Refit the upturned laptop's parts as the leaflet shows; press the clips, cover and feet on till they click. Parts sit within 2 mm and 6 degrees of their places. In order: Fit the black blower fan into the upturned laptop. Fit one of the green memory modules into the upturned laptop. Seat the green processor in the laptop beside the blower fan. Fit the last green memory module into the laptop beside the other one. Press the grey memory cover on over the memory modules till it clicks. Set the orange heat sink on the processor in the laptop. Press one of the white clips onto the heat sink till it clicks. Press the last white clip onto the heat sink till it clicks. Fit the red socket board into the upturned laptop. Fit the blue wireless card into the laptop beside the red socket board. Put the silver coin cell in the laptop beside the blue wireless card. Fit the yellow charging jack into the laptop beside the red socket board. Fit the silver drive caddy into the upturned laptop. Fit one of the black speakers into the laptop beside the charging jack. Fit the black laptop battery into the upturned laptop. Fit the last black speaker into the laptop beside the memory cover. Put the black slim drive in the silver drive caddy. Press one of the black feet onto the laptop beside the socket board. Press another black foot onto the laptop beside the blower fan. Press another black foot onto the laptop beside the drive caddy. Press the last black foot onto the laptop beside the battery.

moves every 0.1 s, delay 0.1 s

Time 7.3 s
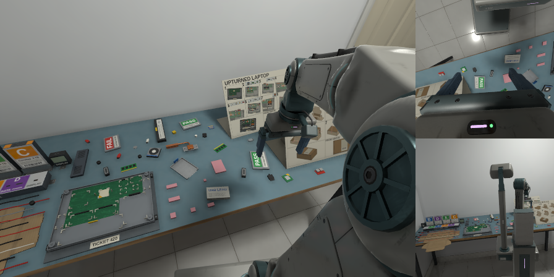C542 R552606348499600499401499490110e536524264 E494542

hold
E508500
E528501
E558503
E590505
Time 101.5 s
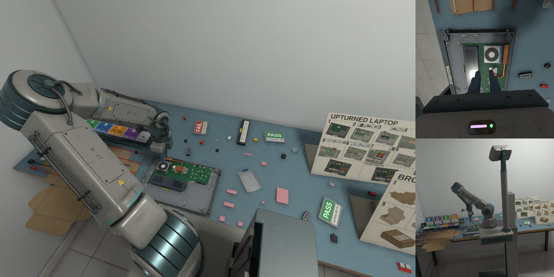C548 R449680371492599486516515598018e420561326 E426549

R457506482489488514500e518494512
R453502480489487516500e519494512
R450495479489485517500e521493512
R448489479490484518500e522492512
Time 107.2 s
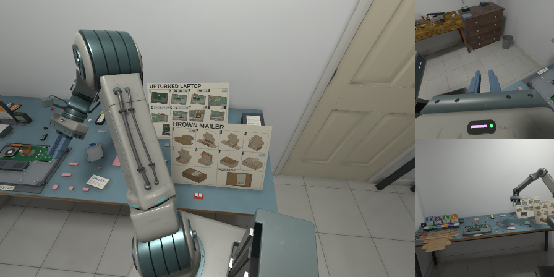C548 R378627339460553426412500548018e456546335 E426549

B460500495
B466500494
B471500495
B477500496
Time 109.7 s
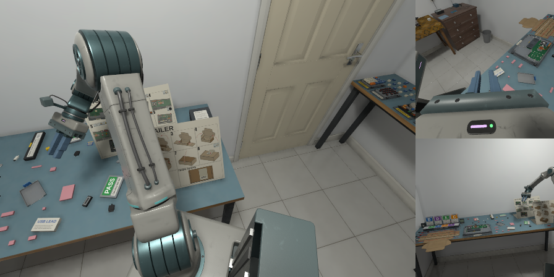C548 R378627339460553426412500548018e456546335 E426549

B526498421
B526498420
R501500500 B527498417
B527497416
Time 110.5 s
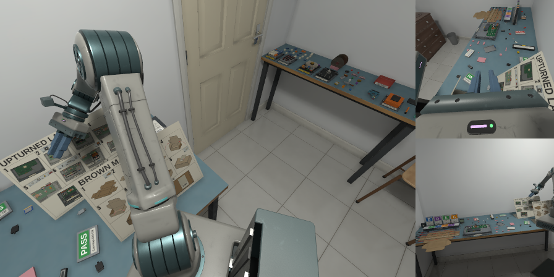C548 R378627339460553426412500548018e456546335 E426549

B525498424
B523498427
R500500500 B522498432
B521498437
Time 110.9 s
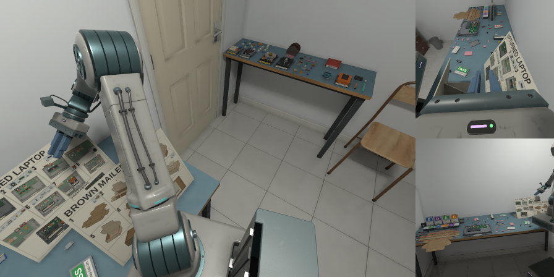C548 R378627339460553426412500548018e456546335 E426549

B519498443
B517498450
B514498456
B512499462
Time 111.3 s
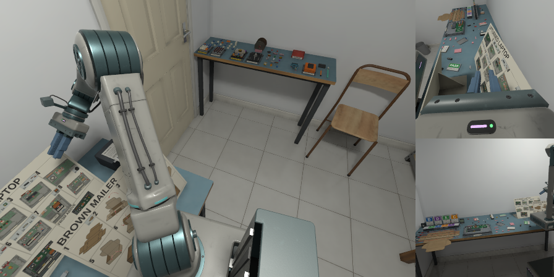C548 R378627339460553426412500548018e456546335 E426549

R500500499 B510499469
B508499476
B505499483
R499499499 B503499490
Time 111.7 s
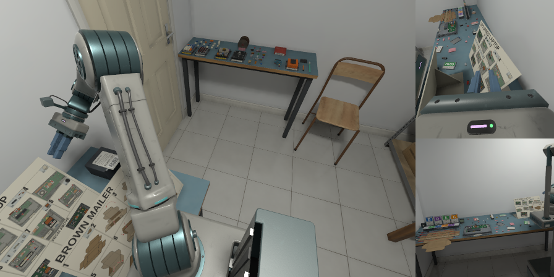C548 R378627339460553426412500548018e456546335 E426549

hold
hold
hold
R501500500
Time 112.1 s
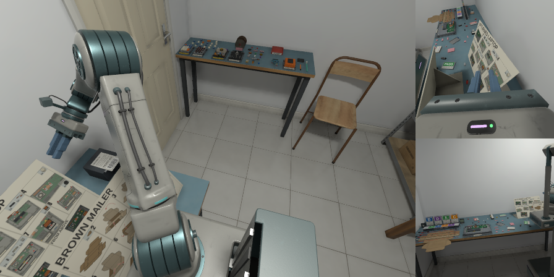C548 R378627339460553426412500548018e456546335 E426549

hold
hold
R492501504 B500500500
R481503509500500500518
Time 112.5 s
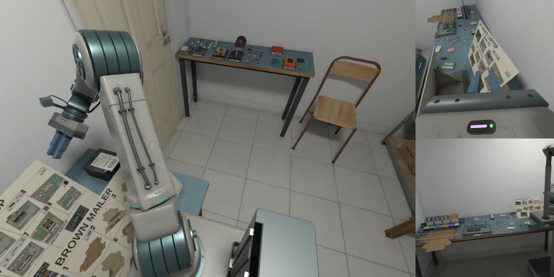C548 R375627340460553426412500548018e455546335 E426549

R468506515
R458507519499501500500
R453508521
R453508522
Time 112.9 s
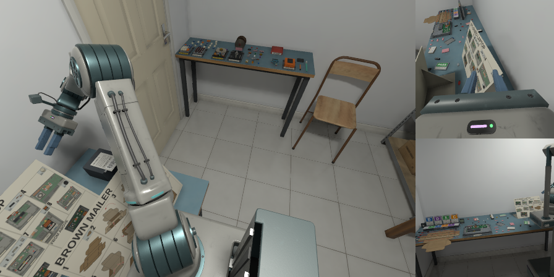C548 R360630347460553425412500548036e444557342 E426549

R455507520500501500500
R458507518
R469505514
R480503509499501500500
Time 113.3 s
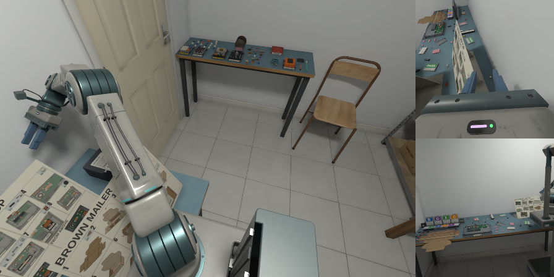C548 R343633355460553425412501548036e432573346 E426549

R491501505
R497500501500501501500
R500500500
hold
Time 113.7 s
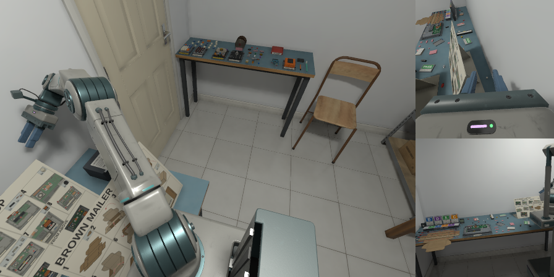C548 R341633356458552425413501549036e430575347 E426549

hold
hold
R500508500
R500518500
R500529500
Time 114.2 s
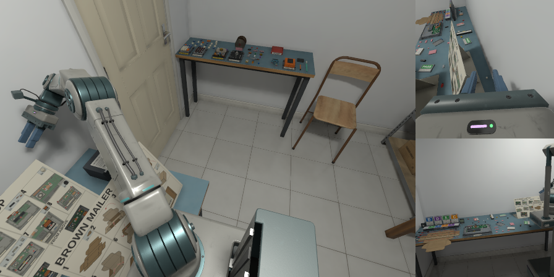C548 R341636356458552425413501549036e429577348 E426549

R500536500
R501540499501500499500
R500541498
R499540496501501499500
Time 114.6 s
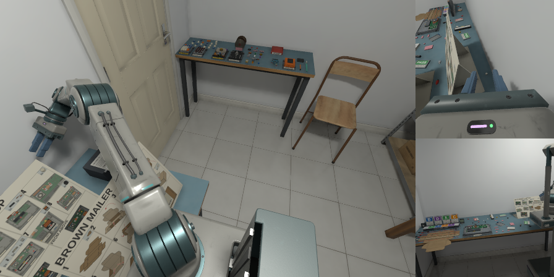C548 R341651356459553426413501549036e427584350 E426549

R498540495501501499500
R497539492502501499500
R495539489
R493537485
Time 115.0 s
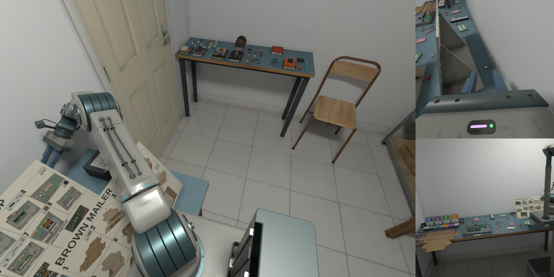C548 R340669353459555427414501550036e424592351 E426549

R492535482
R490532478
R489530476e493516498
R488527476
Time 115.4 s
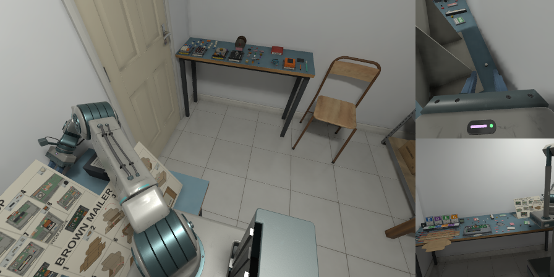C548 R336684344459555427414501550036e420600350 E426549

R489524477
R490519479
R492515483
R494513486
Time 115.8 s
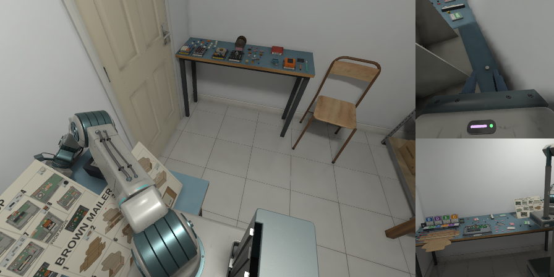C548 R331693335459555427414501550036e417605348 E426549

R494511487
R495509489
R496508491
hold
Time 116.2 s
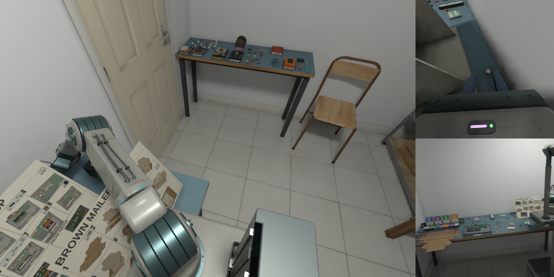C548 R329698330459555427414501550036e414608346 E426549

R499501498
hold
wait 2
R499500500
R498502498
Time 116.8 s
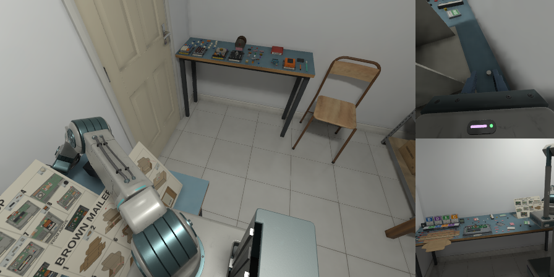C548 R328699329458555428414501550036e414608346 E426549

R498503497
R498503497
R498503497
R498504497
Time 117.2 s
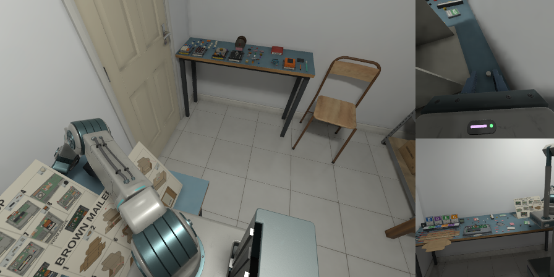C548 R328700327459555427414501550036e413609345 E426549

R498504497
R498504497
R498504497
R498503497
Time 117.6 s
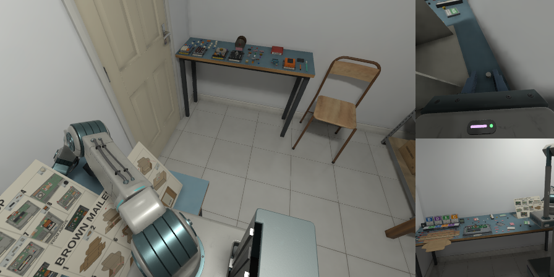C548 R327702326459555427414501550036e412611345 E426549

R498503497501500500500
R498503497
R498503497
R497503497
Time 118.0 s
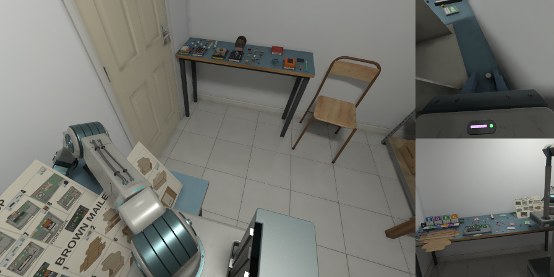C548 R326704325459556428414501550036e411612344 E426549

R498503498
hold
hold
hold
R500500499500500500473
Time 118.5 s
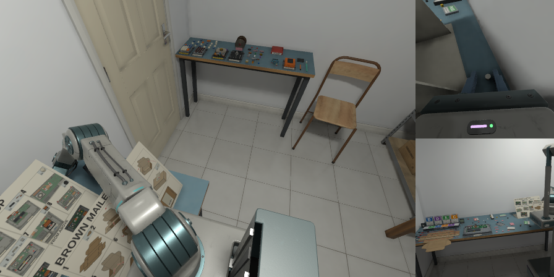C548 R325704324459556428414501550036e411613344 E426549

hold
hold
hold
hold
R500500500500500500497
R500500500500500500505
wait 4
R502494504500500500490
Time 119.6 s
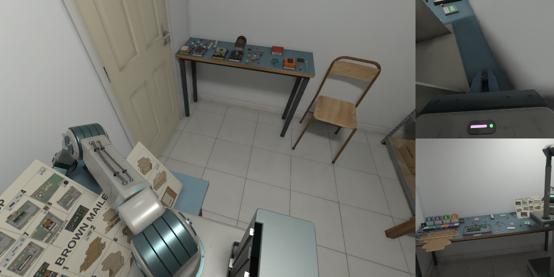C548 R325704324459556428414501550012e411612344 E426549

R505488508
R507486511
R508486512
R509487514
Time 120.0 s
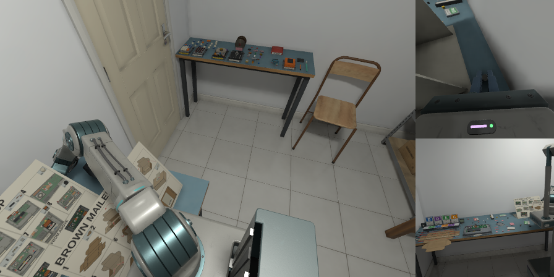C548 R327700328459556428414501550012e413608346 E426549

R510485518
R513480525
R516474532
R518469536
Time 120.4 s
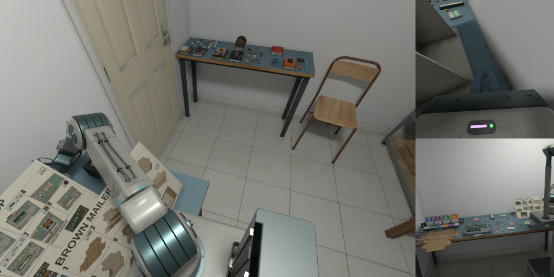C548 R332692337458556428414501550012e418602349 E426549

R518466535
R516462532
R513459529
R509454521
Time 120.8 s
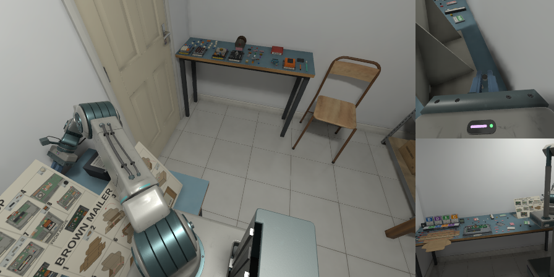C548 R340674353458556428414501550012e425594351 E426549

R506451513
R503448507
R503447504
R503447502
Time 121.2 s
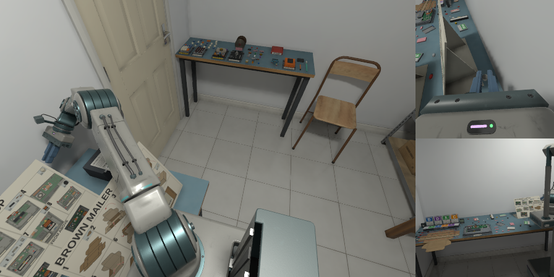C548 R342655357459556428414501550012e428582349 E426549

R505448500
R513453495
R522460490
R534473485
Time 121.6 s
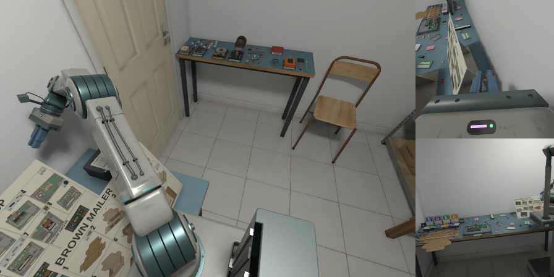C548 R348632356458556428414501550012e435567345 E426549

R543486481
R546495480e534466489
R543499482
R533502487
